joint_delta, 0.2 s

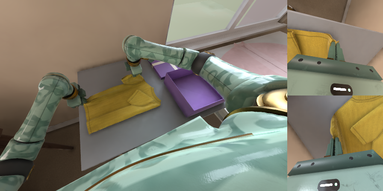R joints 70 32 -67 100 93 -116 12, 537 -152 113, 25 -2 -97, -97 6 -25, 3. L joints 45 24 -40 101 79 -127 -6, 521 166 55, 24 -2 -97, 97 -5 24, 3. Torso joints 312. Base. Head -25 58. Camera 139 -29 534, 48 -22 -85, -42 -91 0

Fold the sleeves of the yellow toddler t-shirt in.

R491528487581484493555498 L478516499548476511510499 B500500500
